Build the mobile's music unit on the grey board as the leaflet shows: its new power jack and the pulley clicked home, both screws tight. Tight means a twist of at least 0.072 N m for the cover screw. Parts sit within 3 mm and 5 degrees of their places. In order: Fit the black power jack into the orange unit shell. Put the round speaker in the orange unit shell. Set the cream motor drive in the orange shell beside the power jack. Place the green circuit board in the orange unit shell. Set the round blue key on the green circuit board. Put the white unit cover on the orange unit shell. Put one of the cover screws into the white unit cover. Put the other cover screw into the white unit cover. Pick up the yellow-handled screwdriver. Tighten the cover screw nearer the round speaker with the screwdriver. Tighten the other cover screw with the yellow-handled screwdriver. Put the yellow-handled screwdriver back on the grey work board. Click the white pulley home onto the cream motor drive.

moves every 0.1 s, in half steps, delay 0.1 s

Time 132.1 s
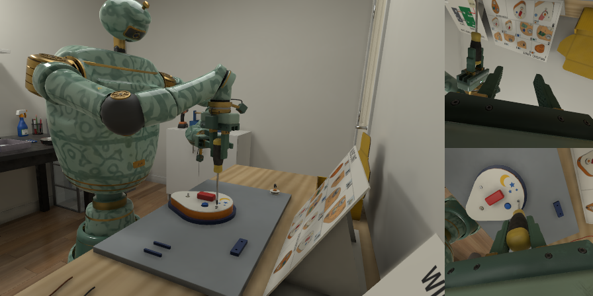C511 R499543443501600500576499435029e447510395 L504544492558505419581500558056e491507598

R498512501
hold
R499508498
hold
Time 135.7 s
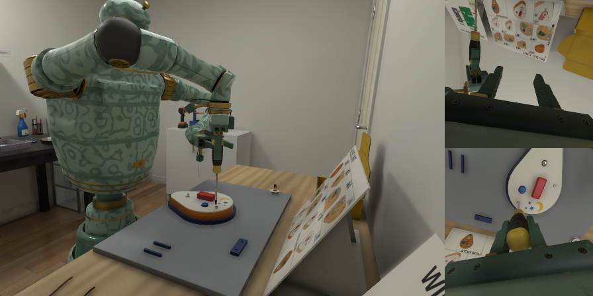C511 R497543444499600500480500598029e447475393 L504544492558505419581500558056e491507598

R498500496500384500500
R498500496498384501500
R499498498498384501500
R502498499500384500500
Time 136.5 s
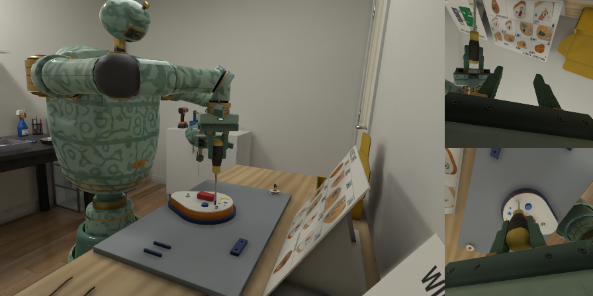C511 R498543443500600499406500465029e447492391 L504544492558505419581500558056e491507598

R503498501500384500500
R503498501500384500500e499546507
R501500502500384500500
R501500502500384500500
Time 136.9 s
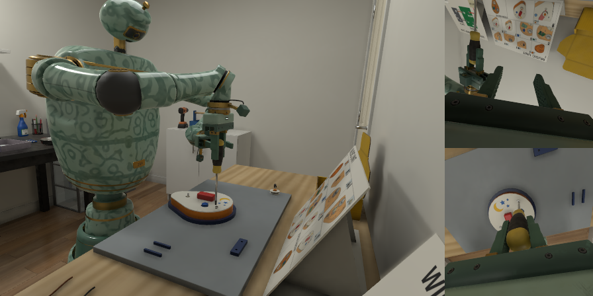C511 R498543443501600499465500406029e447500392 L504544492558505419581500558056e491507598

R502500504500384500500
R502502504498384501500
R499504503498392501500e500542520
R499508503500432500500
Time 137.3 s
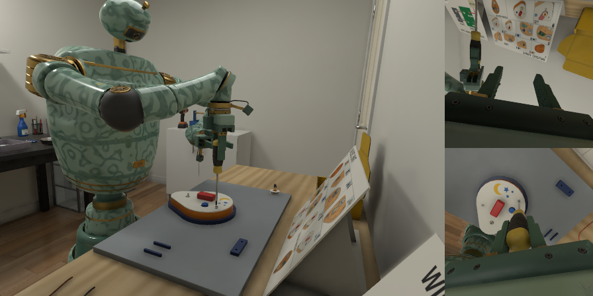C511 R499544443501600500548499412029e448508395 L504544492558505419581500558056e491507598

R499512503500476500500
R500508500500496500500
hold
R497504499
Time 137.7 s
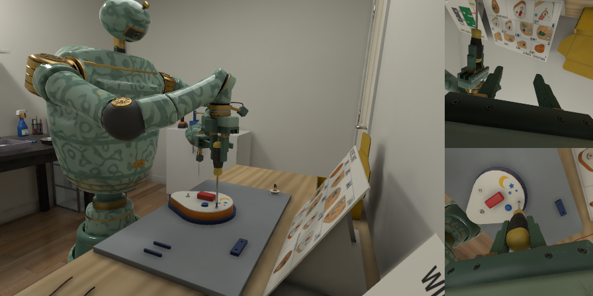C511 R499545443501600500572499431029e447513397 L504544492558505419581500558056e491507598

hold
R497504499500510500500
R499504498500550500500
R499506498500592500500
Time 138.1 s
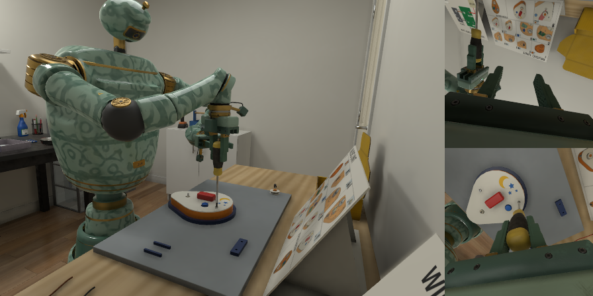C511 R499545443502600500571499429029e447513397 L504544492558505419581500558056e491507598

R499506498500614500500
R498506496500618500500e500466487
R496506497501618502500
R496506497501618502500
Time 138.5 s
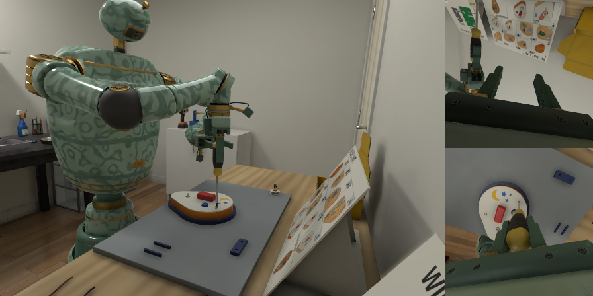C511 R499545443502600500505499400029e447506393 L504544492558505419581500558056e491507598

R495506498501620502500
R494506501501620502500
R494506501501620502500e500468496
R494506501501618502500
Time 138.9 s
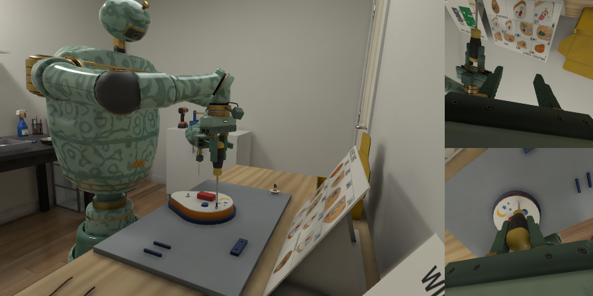C511 R499545443502600499435501424029e447497391 L504544492558505419581500558056e491507598

R495506503503618501500
R495506503503620501500
R495506504504620503500
R495506504504618503500
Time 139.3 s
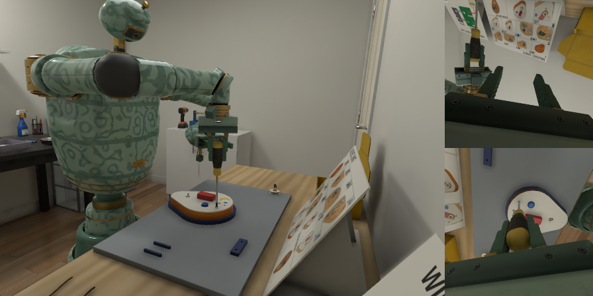C511 R498545443502600498401502510029e447490391 L504544492558505419581500558056e491507598

R496506506503618501500
R496506506503620501500
R498506505505620502500
R500506504505618502500
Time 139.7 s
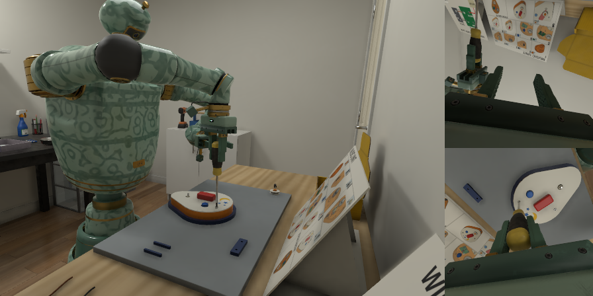C511 R498545444501600498443502582029e448481393 L504544492558505419581500558056e491507598

R500506504504620500500
R500506504504620500500
R500506504504620500500
R499504503504610500500
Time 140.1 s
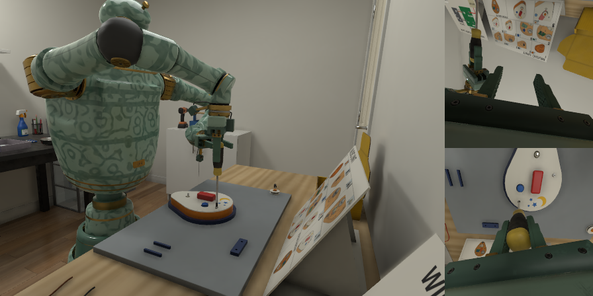C511 R498545444500600499515501599029e448473395 L504544492558505419581500558056e491507598

R499496503502570499500
R499488503503520501500
R498488501503460501500
R497494499501412502500
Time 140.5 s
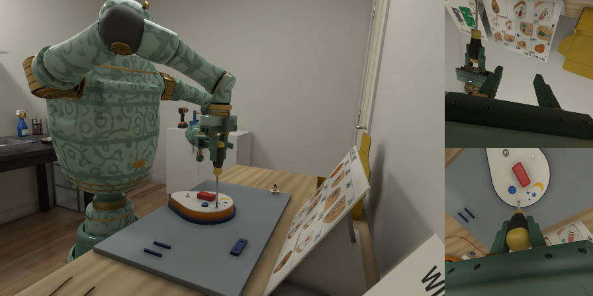C511 R498545444500600499569501572029e448468397 L504544492558505419581500558056e491507598

R496498497500388500500
R497500499500384500500
R497500499500384500500
R496500497498384501500
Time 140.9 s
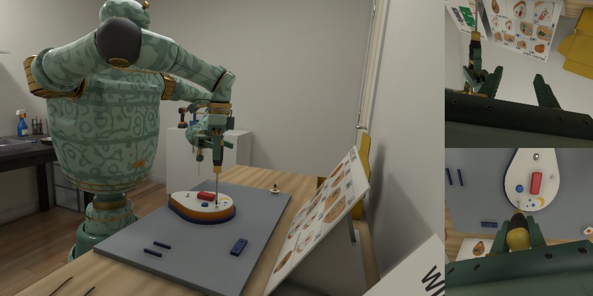C511 R498543444500600500501500600029e447475394 L504544492558505419581500558056e491507598

R496500497498384501500
R498500496498384501500
R501498497500384500500
R501498497500384500500
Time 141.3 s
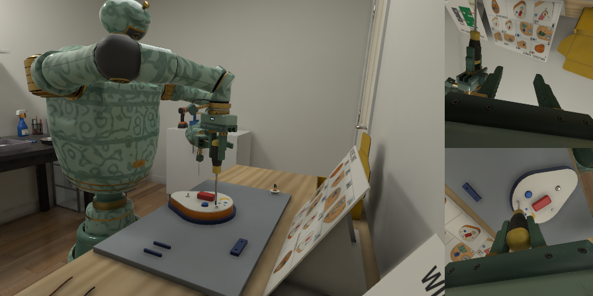C511 R497544443499600499425500566029e448483392 L504544492558505419581500558056e491507598

R501500497498384501500
R499500498498386501500
R502500499500384500500e500544500
R502500499500384500500
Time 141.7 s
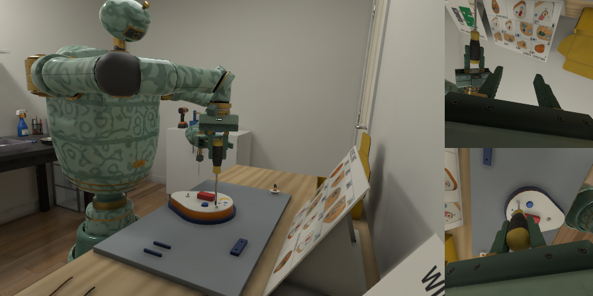C511 R498543443500600499401500487029e448491391 L504544492558505419581500558056e491507598

R502500499500384500500
R503498501498384501500
R503498501498384501500e501542511
R503498501500384500500
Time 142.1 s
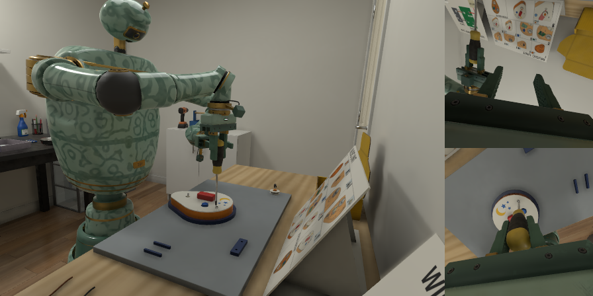C511 R498543443501600499446500416029e448499392 L504544492558505419581500558056e491507598

R501500502500384500500
R500500504500384500500
R500502504500384500500
R502504504500392500500
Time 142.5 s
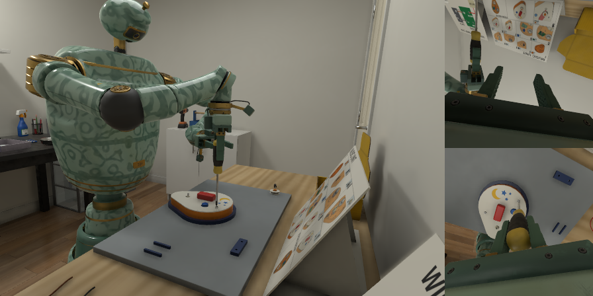C511 R499543443501600500518499402029e448508395 L504544492558505419581500558056e491507598

R501508502498432501500e500518509
R498512501e497508504
R498508501500496500500e497504499
hold
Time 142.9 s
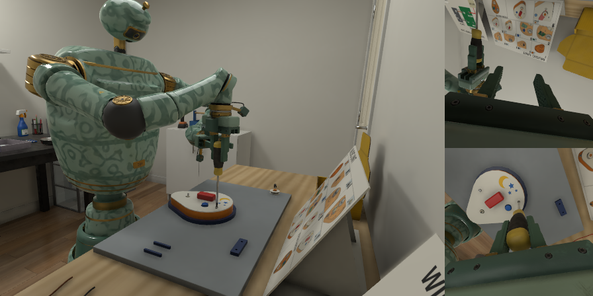C511 R499545443501600500572500431029e448512397 L504544492558505419581500558056e491507598

hold
hold
R497504499502550499500
R496504497501598497500
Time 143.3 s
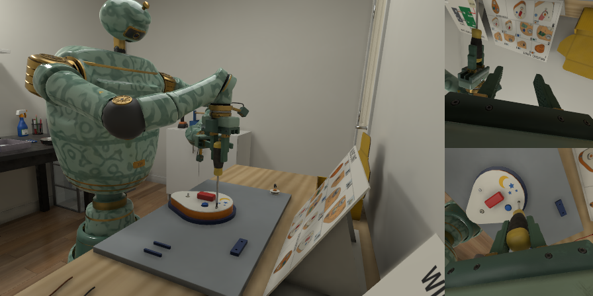C511 R499545443501600500573500431029e448512397 L504544492558505419581500558056e491507598

R496504497500616500500
R496504497501618502500e498468486
R496504497501618502500
R495504498501618502500
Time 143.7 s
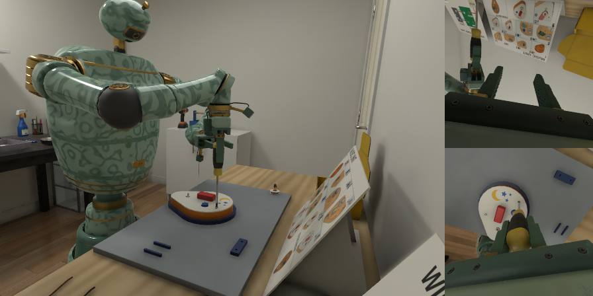C511 R499545443502600500516500401029e447506393 L504544492558505419581500558056e491507598

R493504499501618502500
R494504501501618502500
R494504501502618504500
R494504501502620504500
